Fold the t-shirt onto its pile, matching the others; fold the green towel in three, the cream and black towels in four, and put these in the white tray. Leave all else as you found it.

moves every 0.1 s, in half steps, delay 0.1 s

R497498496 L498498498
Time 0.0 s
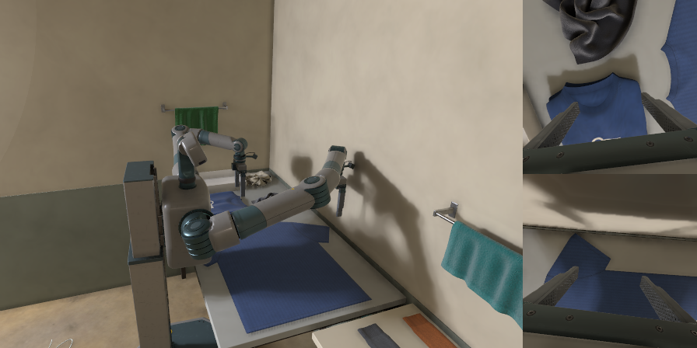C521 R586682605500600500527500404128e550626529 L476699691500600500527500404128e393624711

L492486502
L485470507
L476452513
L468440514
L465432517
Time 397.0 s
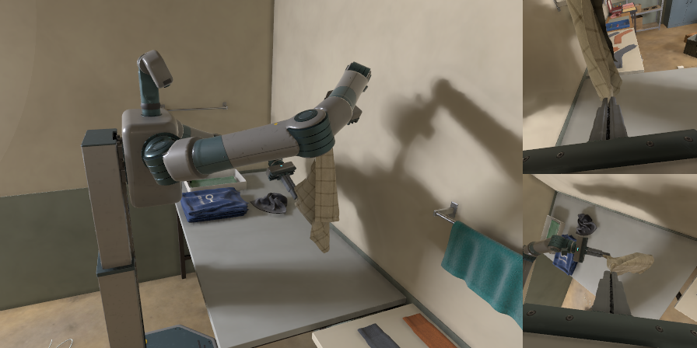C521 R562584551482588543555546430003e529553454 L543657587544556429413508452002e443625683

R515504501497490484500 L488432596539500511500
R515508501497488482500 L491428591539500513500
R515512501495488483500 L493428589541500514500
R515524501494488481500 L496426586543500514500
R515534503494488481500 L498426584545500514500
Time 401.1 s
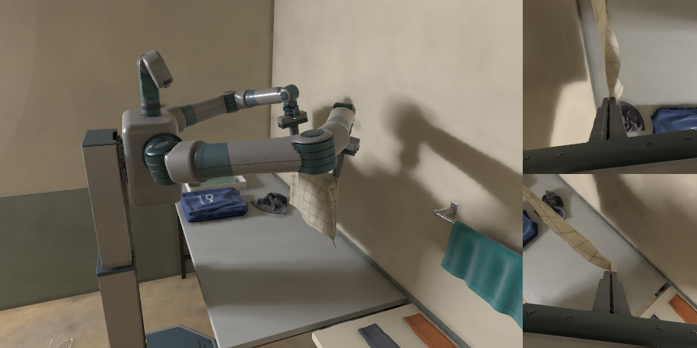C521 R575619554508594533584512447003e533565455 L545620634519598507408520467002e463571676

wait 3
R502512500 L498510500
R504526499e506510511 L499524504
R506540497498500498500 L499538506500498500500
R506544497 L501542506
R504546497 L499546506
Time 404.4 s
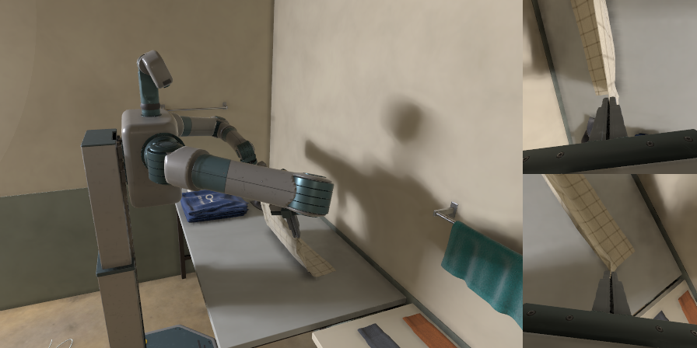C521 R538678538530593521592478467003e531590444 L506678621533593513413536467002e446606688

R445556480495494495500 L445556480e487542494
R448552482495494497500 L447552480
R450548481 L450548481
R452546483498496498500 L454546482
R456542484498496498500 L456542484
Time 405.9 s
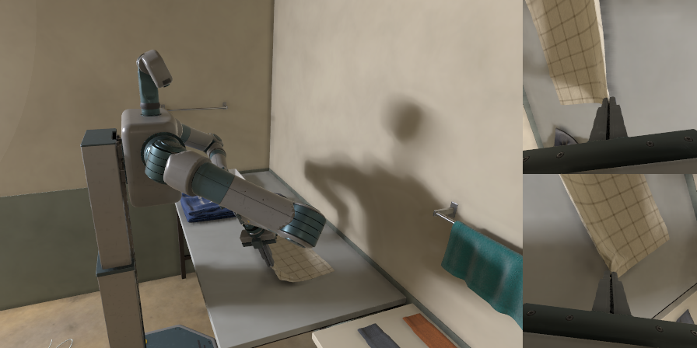C521 R513704529533593517593471478003e528614447 L482705612535593513413537467002e438629684

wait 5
R500498498
hold
hold
hold
hold
R509494504502500502500 L505494505498500502500
R521488512505502505500 L512490510497498507500
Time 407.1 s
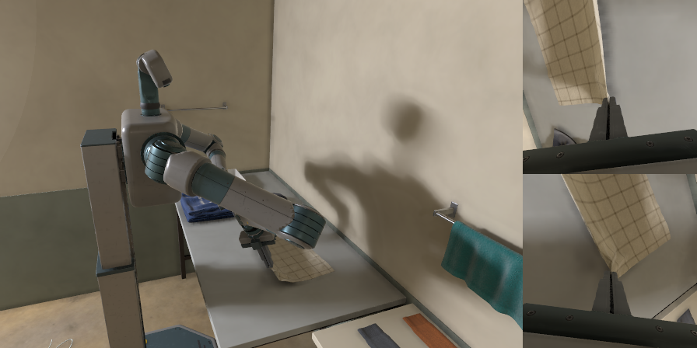C521 R513705528533593517593471478003e528614447 L482705612535593513413537467002e438629684

R532480518507504507500 L521486514496494509500
R539476523510504508500 L527484515494492513500e518464509
R548472527510504510500e506454487 L532484520493492516500e520460508
R557470530513504514500e506448489 L539482523493490518500
R564468535513506516500e506450489 L544478526492492520500
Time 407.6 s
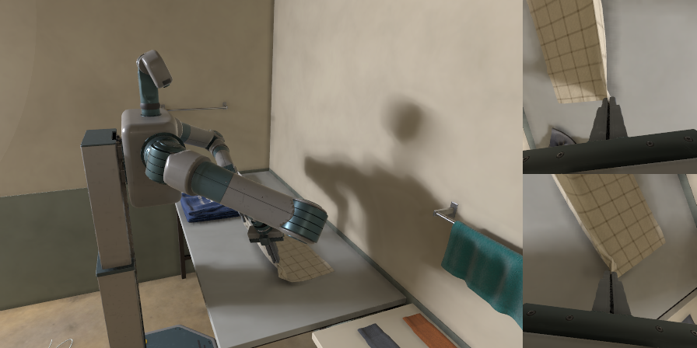C521 R520701532528594521594477474003e528609444 L487703615527596511412529462002e440624685

R568468536512506518500e508450498 L548478529492492520500
R568470536510506519500 L550478529490496520500
R566470536510506519500 L548478527490498520500
R559474533507506517500 L546480526491498518500
R553476531507504515500 L541482523493498516500
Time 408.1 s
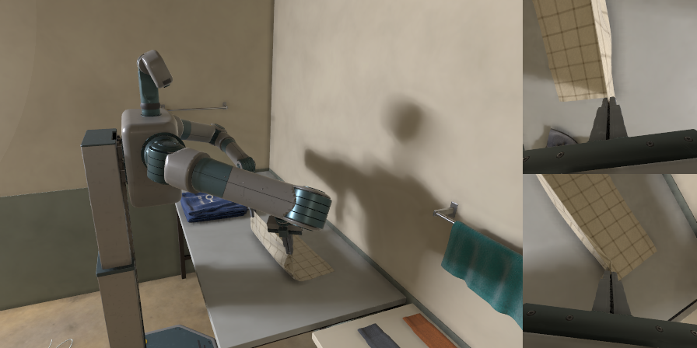C521 R534696540517595526595491469003e530599444 L497699621512599506410513458002e443615687

R546480526507504513500 L534486520494500513500
R537482521504504511500 L528488517494500511500
R525488514 L519492513
L509496506
hold
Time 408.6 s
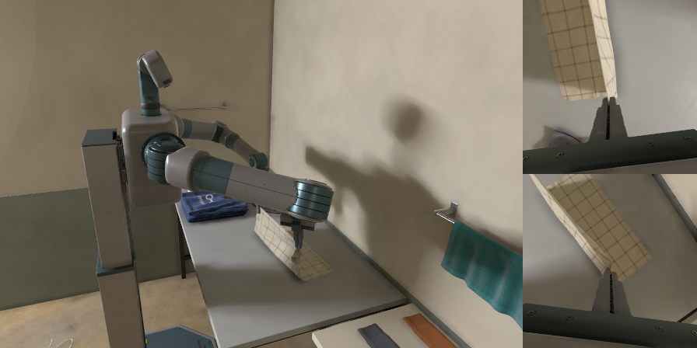C521 R542693544510595529594500466003e531595446 L503697624504600502410504457002e446612686

hold
hold
L498498500
hold
hold
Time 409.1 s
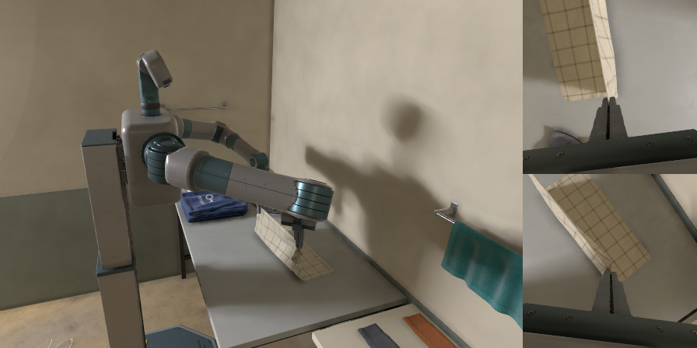C521 R542692544510595529594500466003e531595447 L504697624504600502410504457002e446612686

R495498497 L498498498 B501499501
R495498493 L499498496500502500500 B501498504
R493498487500502500500 L500498492 B502498506
R490498481500504500500 L502498487500504500500 B503497508
R488498478500506500500 L501498485500506500500 B504496510
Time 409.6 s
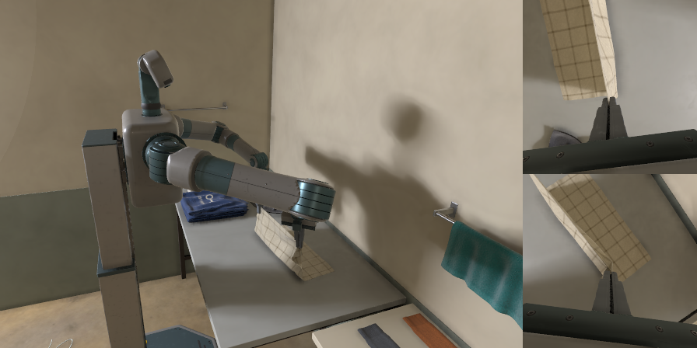C521 R543692545510595529594500467003e533595447 L504697625504600502410504456002e446612686

R485500474500508500500 L503498483500508500500 B505495513
R482500471500508500500 L504498481500508500500 B505494514
R479498467500508500500 L504498479500508500500 B506493516
R478498461500510500500 L503498475500508500500 B507493518
R476498460500510500500 L505498473500510500500 B507493519
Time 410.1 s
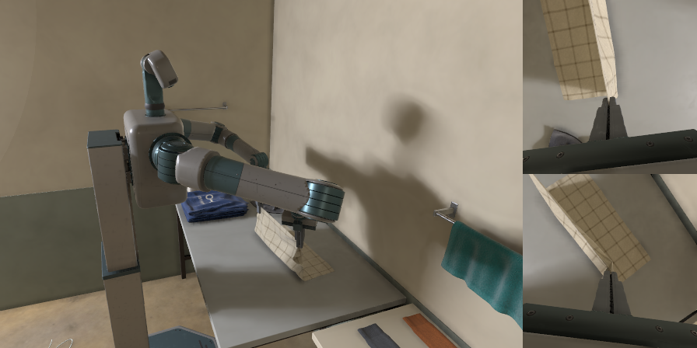C521 R543692545510595529595500467003e539595447 L504697625504600502410504456002e444612685

R476498458500512500500 L507500472500512500500 B507492520
R473498456500512500500 L507498470500512500500 B508491521
R473498452500512500500 L506498468500512500500 B508491522
R472500450500512500500 L508498468500512500500 B508491523
R470498449500512500500 L508498466500512500500 B509491524
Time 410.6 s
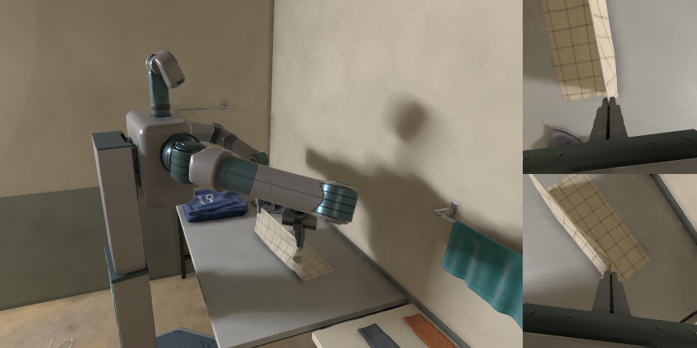C521 R543692545510595530595501467003e548596447 L504697625504600502410504456002e442613683

R470498451500512500500 L506498468500512500500 B509490524
R470498451500514500500e482502461 L508498468498514500500 B509490523
R470498451500514500500e483502465 L508498466498514500500 B508491523
R470498451500512500500 L508498466500514500500 B508491522
R471498453498512500500 L504498469500512500500 B508491522
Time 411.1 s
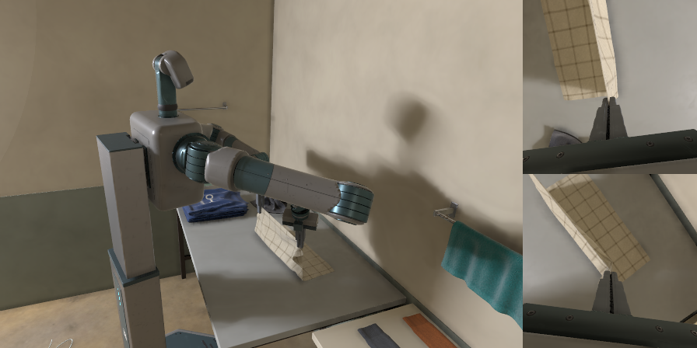C521 R544693545510595530594501467003e558597449 L504697625503600502410504456002e440614681

R471498455498512500500 L504498469500512500500 B508492521
R475498456500512500500 L507500472500510500500 B507493520
R474498460500510500500 L505500475500510500500 B507493518
R476498462500510500500 L503498475500510500500e522496490 B506493517
R479498465500508500500 L504498477500508500500 B506494515
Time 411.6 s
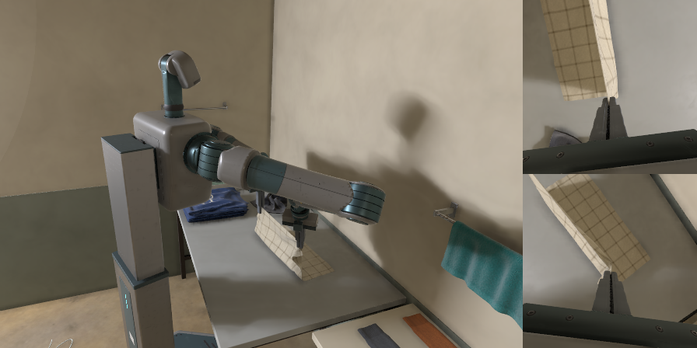C521 R543692545510595529594501467003e566599451 L504697625503600502410504456002e439614679

R482498469500508500500 L502498479500508500500 B505494513
R483498475500508500500 L503498483500506500500 B504495511
R486498478 L502498487500506500500 B503496509
R486498482 L500498490 B503497507
R490498488500502498500 L498498492 B502498505
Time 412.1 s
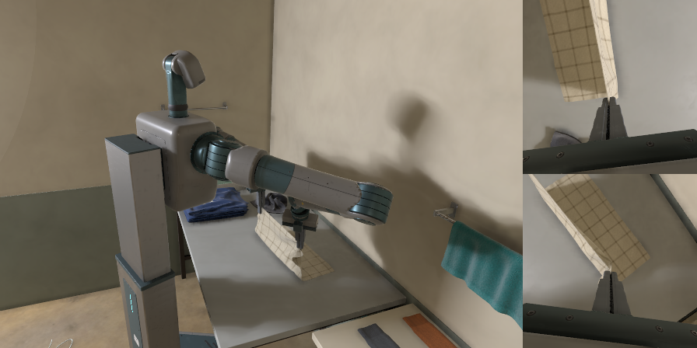C521 R543692544510595530594501466003e572599452 L505697624503600502410504457002e439614678

L499498494500502500500
R495498497500502500500
hold
hold
hold
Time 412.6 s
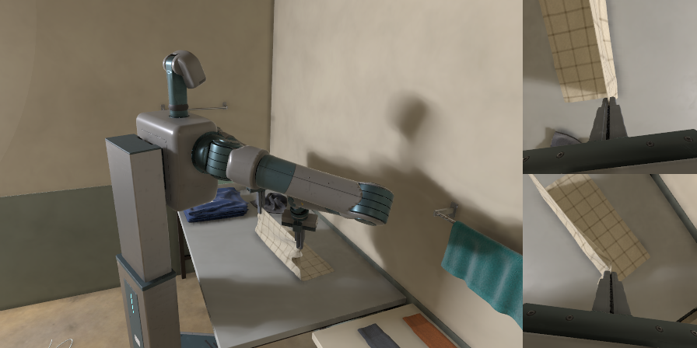C521 R543692543510595530594501466003e572600452 L505697623503600502410504457002e440614677

hold
R505504505500498502500 L503504506498500502500
R512512512499496504500 L508510511497500505500
R520520519499494506500 L515518515496498509500
R525524524499494506500 L518522519494498511500
R532528527500492508500 L523528524492498514500
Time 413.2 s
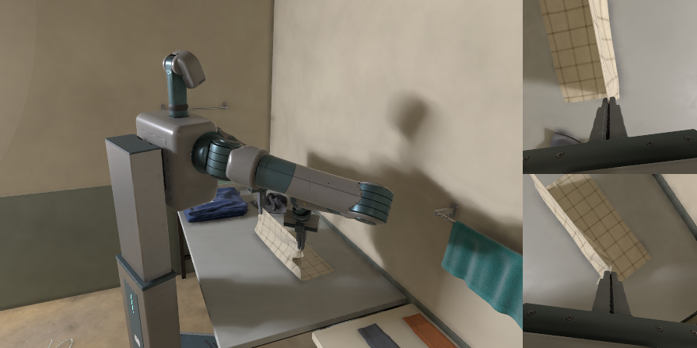C521 R545694545508595529595503468003e573600453 L506698625501600501410501457002e441614677

R538532527500492510500 L527530525492498514500
R542538531500490510500 L532534527491498516500
R545542532498490513500 L535538526491500516500
R549546531498490511500 L538540527493500516500
R550546529496494511500 L540540527494500513500
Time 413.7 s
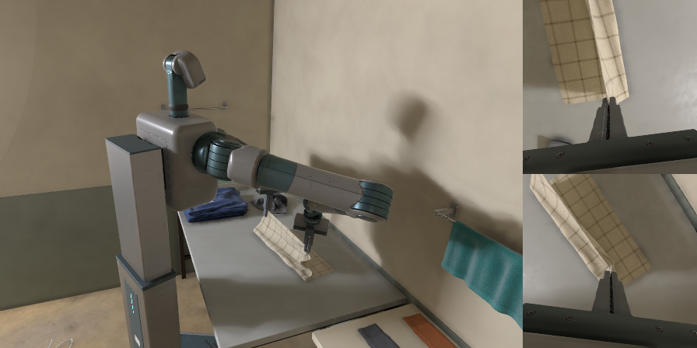C521 R553703551498596529596510474003e575600459 L513706630489599494411487457002e448618671

R548544527496496509500 L539538525494500513500
R545542524496496509500e514506550 L537536521494500511500
R541538521e512508551 L534532518496500509500
R536534518497498507500 L531528514497500507500
R531528514 L527524513497500507500
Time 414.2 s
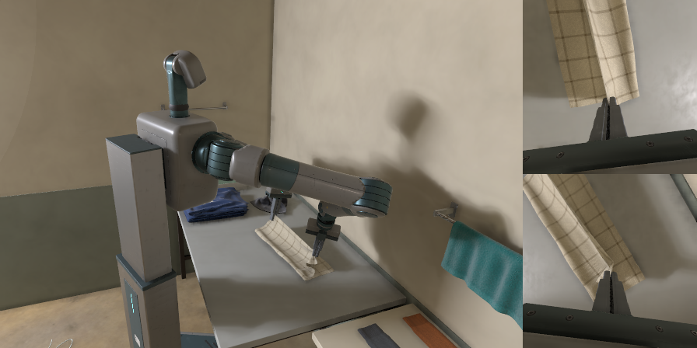C521 R562711556491596526596516477003e577601466 L521713634480598490412478457002e456621665

R527524513499498504500 L522520510497500507500
L514514508
R509508504
hold
L498498500
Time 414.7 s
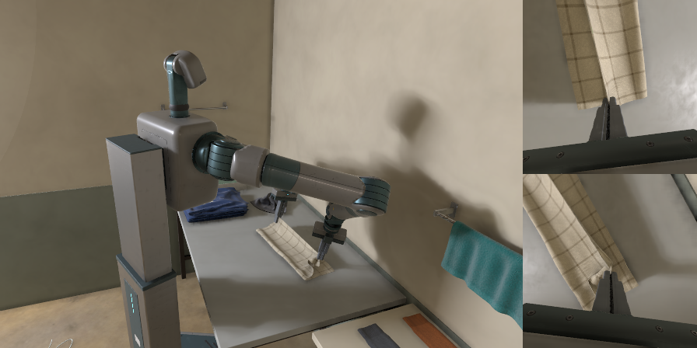C521 R568716558487596525596518478003e578602471 L525717636477597489413474458002e461624659

hold
hold
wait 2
R496498501 L496498501
L494498503
hold
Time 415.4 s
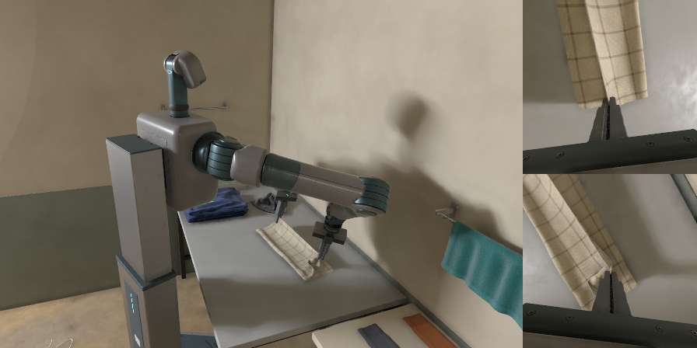C521 R568716558488596525596518478003e578602471 L525717636477597489413474458002e462624659

hold
hold
R496498499
R496498499498500500500
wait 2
R500496500499496496500 L498498500
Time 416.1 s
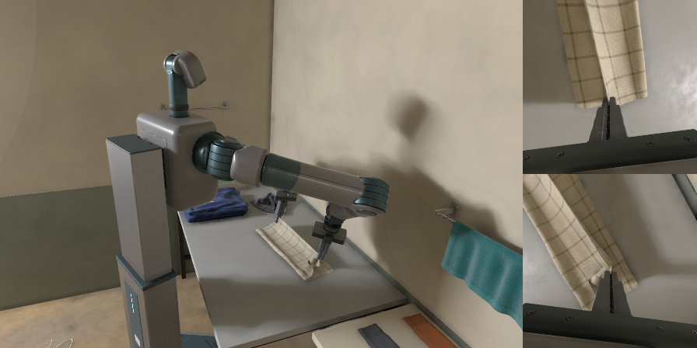C521 R567716558487596525596518478003e578603472 L525717637477597489413474458002e461624659

R500496500498492492500 L500498500
R502498500498490488500 L502498500
R502498500498488488500 L504500499
R504498499497486486500 L504500499
R504498501499482484500 L504500499
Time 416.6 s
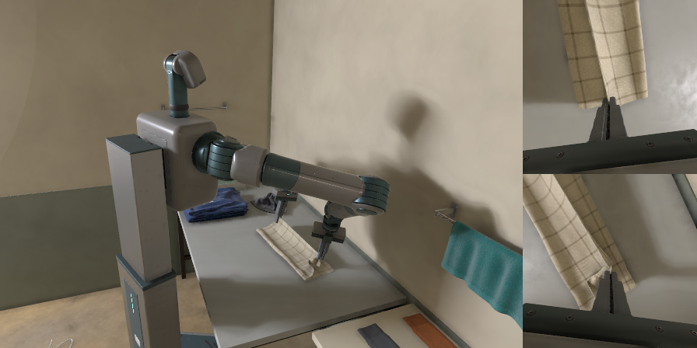C521 R568716558491597523598514482003e578602473 L526717637477597489413474458002e462624659

R506498501499480482500 L504500499500502502500
R509498502498478480500 L506502501
R509498502496478480500 L506502501
R511498504496476478500 L508504500498500500500
R511498504496474478500 L509504502498500500500
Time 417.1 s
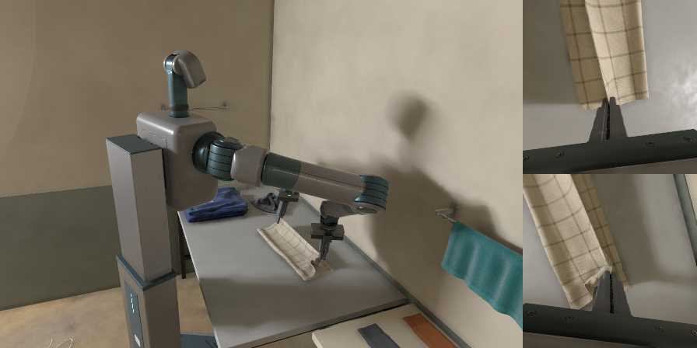C521 R570716558499598521600502496003e579602474 L527718637476596489413473458002e464624657

R511500504495472476500 L509506502
R511500504492472479500 L509506504498502502500
R511502504488470482500 L509506504
R513506506485470485500 L509506504
R514508508485472487500 L509508504498500502500
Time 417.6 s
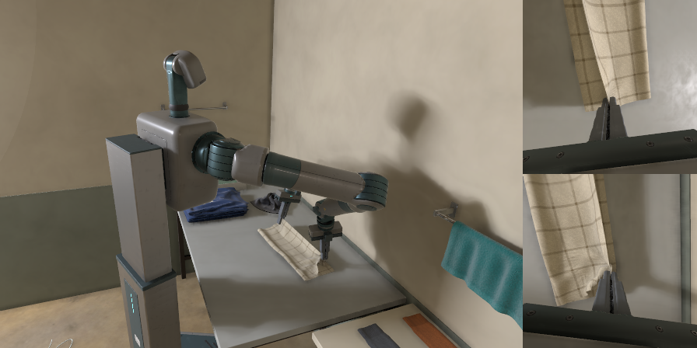C521 R573717559510598518598488515003e579602479 L530719637474596488413472459002e467625654

R514510508485474487500e507490556 L509508504
R512510508486474489500e508480562 L509508506499500504500
R512512508488478492500e507474568 L509508506
R512514508491484494500e505472570 L509510504499500504500
R514516508493490497500e504470564 L507510507499500504500
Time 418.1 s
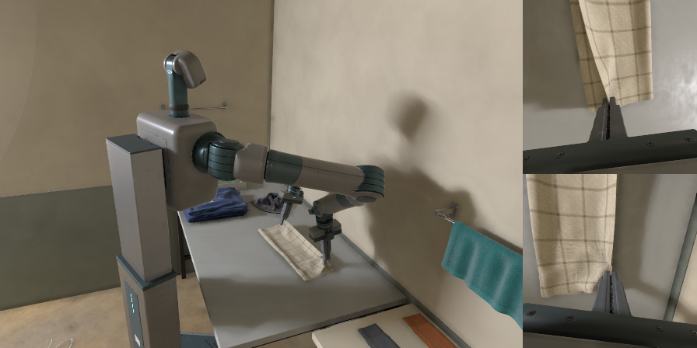C521 R576719561515598510592482536003e581598492 L532722639472595487414469460002e472626647

R513518506494494499500e502474563 L507510505499500504500
R513518506e499480561 L507512505
R511516506496496499500e498484555 L507510503500500502500
R507512503e498488543 L503508504500500502500
R504506501e499494525
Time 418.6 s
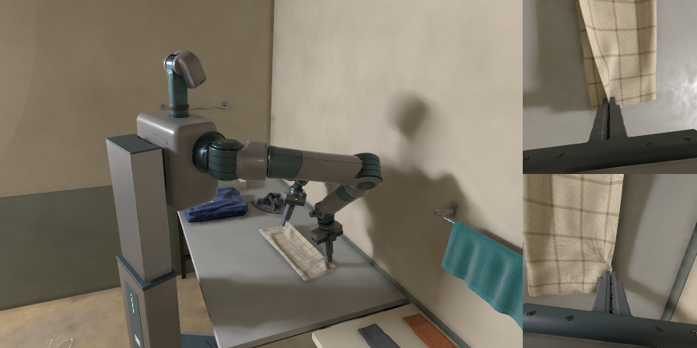C521 R579723562515599508590483540003e581594501 L535724640470594486415467460002e476627641

hold
hold
R498498498500500500500
hold
hold
hold
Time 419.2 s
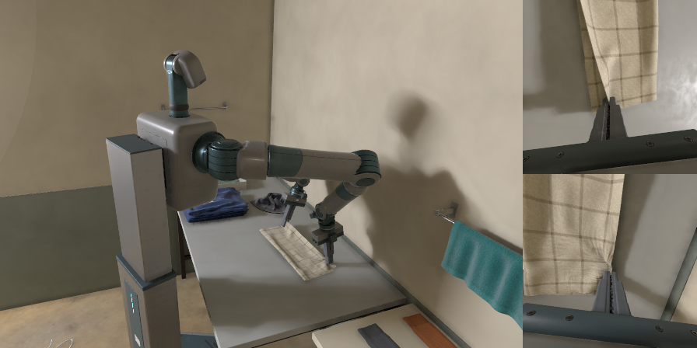C521 R579724562516599507590483541003e581593503 L535725640469594486415466460002e477628639

hold
L494496499
hold
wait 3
R496490499
R495484495 L496498499
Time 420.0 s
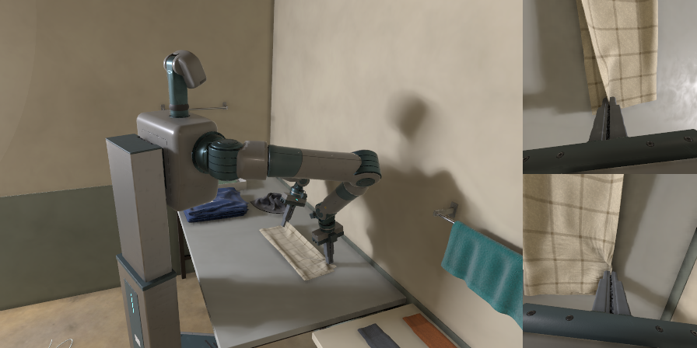C521 R579724562516599507590483541003e581593503 L535725640469594486415466460002e477628639

R494480491 L496498499498500500500
R493480485
R492486477502498500500
R489496474
R489506474
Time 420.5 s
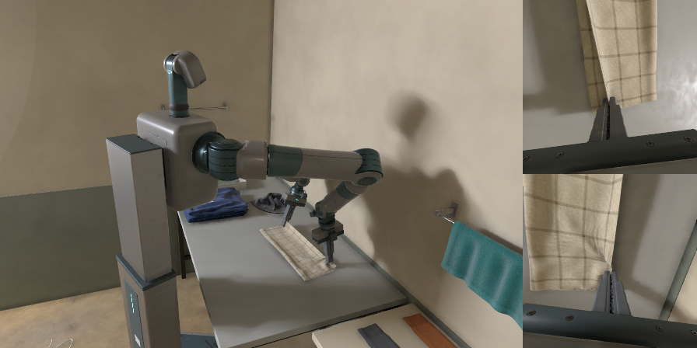C521 R579721560516598508590483541003e581591500 L535725640469594485415466460002e478628638

R490512480
R492514489
R495516493
R495512497
hold
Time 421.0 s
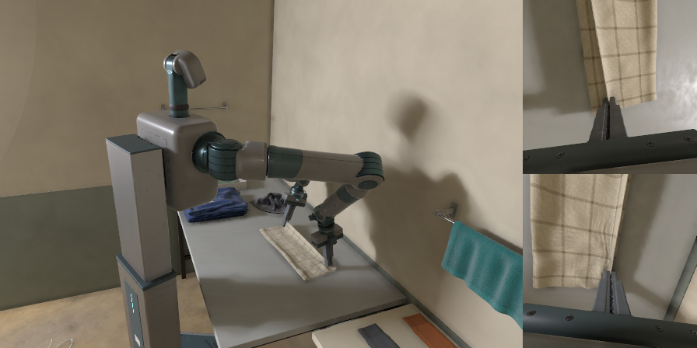C521 R577724557516598508589482541002e581593497 L535725640469594485415466460002e478628638

hold
hold
hold
R500496498498502500511 L498496502503500493513
R502494500498502500516 L501494504506500489518
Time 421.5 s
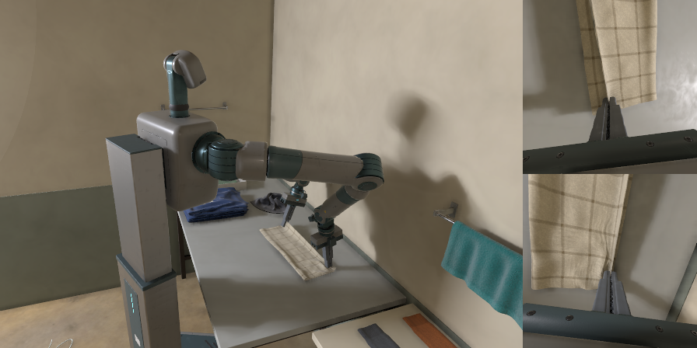C521 R577725556515598508589483541013e581594497 L535725640469594486415466460010e477628639

R504490501498504500500 L507492507508500480500
R505486503500504500504 L516488507512500475504
R507478505502508500500 L525482512513500471500e466480555
R509470504502514502500 L531474514512500469500
R507464505502518502500 L527466513511500473500
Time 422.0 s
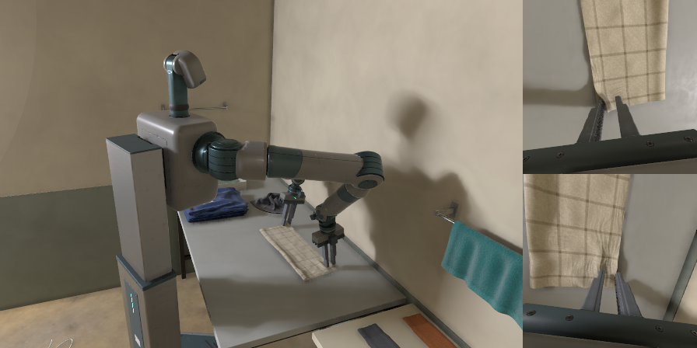C521 R579722557515599507591483537023e581592497 L539722642485599494411484458024e469625651

R505462503502520502504 L518462507508500478504
R501464504502518502500 L509464504507500484500
R498468502502516502500e501494482 L504466501504500487500
R498476502502512500500 L500476500
R498486500 L498486498501500496500
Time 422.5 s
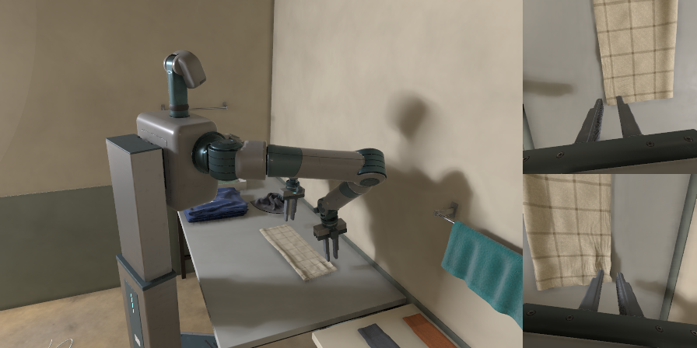C521 R580716558515599507595484527027e582589494 L542716643496600498410496458028e465621657

hold
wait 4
L498498500
hold
L500498500
hold
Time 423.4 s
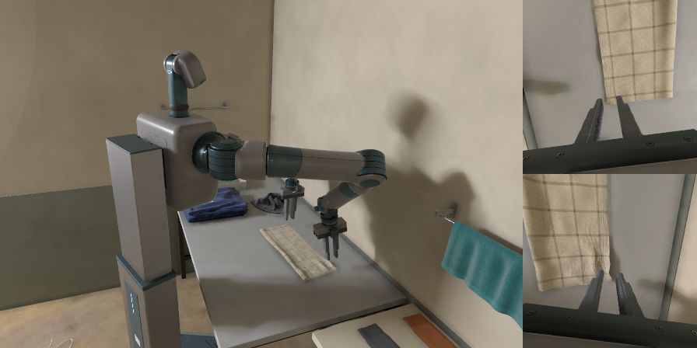C521 R580715558516599507596483524027e582589493 L542716643497600499410497457028e464620659

L498498500
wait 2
R495494505500504502500 L497494493500494500500
R494490509500508502500 L499490482500486498500
R492486514501512504500 L499486474502480498500
R491486516501514504500 L499484472501478496500
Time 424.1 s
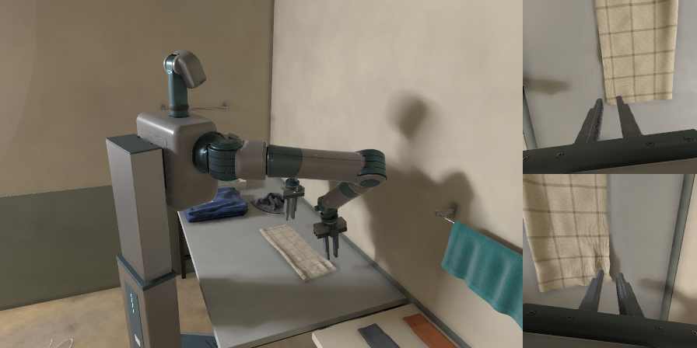C521 R580715558515599507596484523027e582589493 L542715642497600499411497455028e464620659

R489486518499514504500 L498484470501476496500
R490484520498514502503 L498482468501474496500
R490484520498516502500 L500482465502472498500
R488482523501518504500 L499480462500470498503
R488484523501520504500 L500480457499468496500
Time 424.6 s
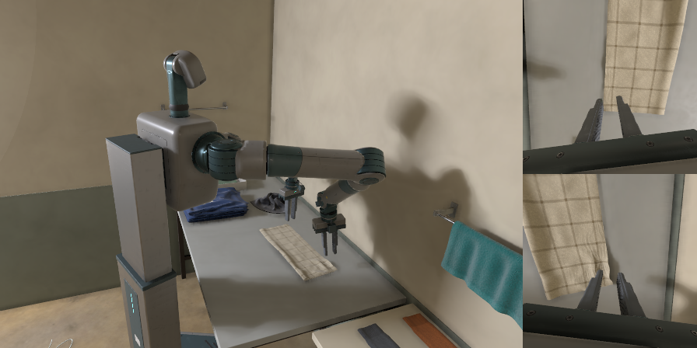C521 R578712562513599505598486513030e582588496 L543712636500600500420500440028e464620659

R488482525499520506500e499508516 L500480455501464496500e509496494
R487482527499522506500 L499482453501462496500
R485484529499524506500 L501482451501460496500
R486486531499526506503 L500484447501458494500
R484488532499526506500 L500484445501456494503
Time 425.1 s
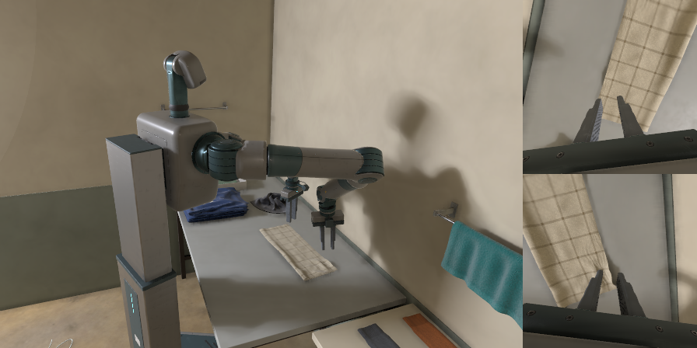C521 R577709567510599503599490499030e582589499 L543709627502600501437502423031e465619658

R484490534499528506500 L499488443501454494500
R484492534499528506500 L499492441501452494500
R484494536499530506500 L499496439501450494500
R482496536500530508503 L500498437503450493500
R484498536499530506500 L500498437503450493500e522516467
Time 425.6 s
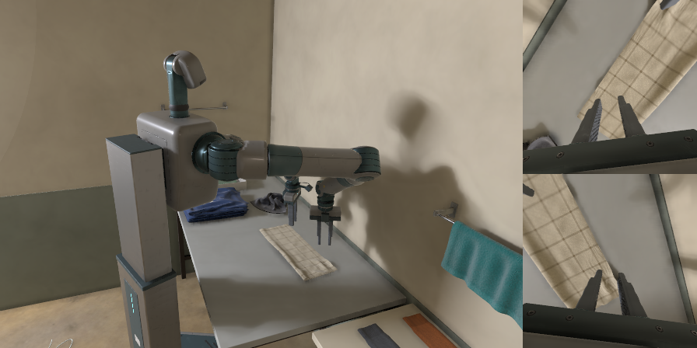C521 R574708574506600501598495479033e581590505 L544707616506600503465505407034e467621655

R483498538499530506500 L500498437503450493503e524514465
R485498538499530506500 L498498437501448494500
R484498536500530508500 L499500439501450494503
R484498536500528508500 L499500439501450494500
R484498534499528506503 L499498443503452493500
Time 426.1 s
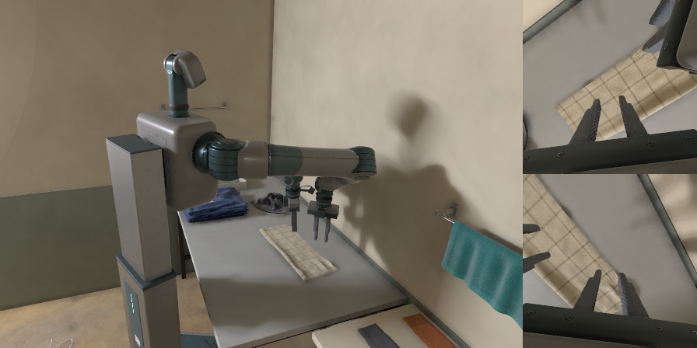C521 R571708582500600500590500457036e580592512 L544707602509599508503507400038e472626647

R484500534499526506500 L499498443503454493500
R486500533501526506500 L498500447501456496500
R488500531501524506500 L498502449501460496503
R487500527499524506500 L497502454501462496500
R487500527499522504500 L498502456501464496500
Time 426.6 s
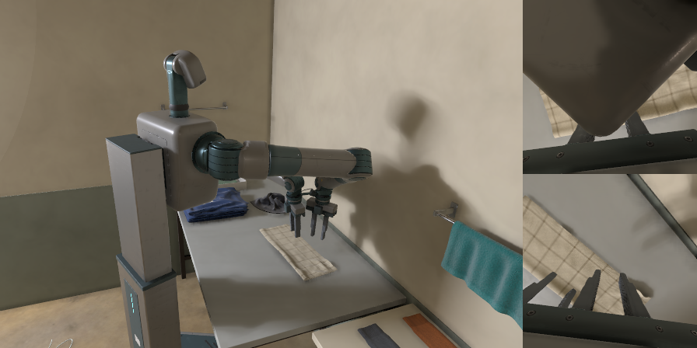C521 R569708588496600500582503443039e579594516 L544707592509599511531508405041e475630641

R486500525499520504503 L496502460501466496500e516514464
R488498525501518504500 L499502462501468496500
R490498520501516504500 L497502464501472496500
R492500520501516504500 L498502466501474496500
R491500518500516502500 L498502468501476496500
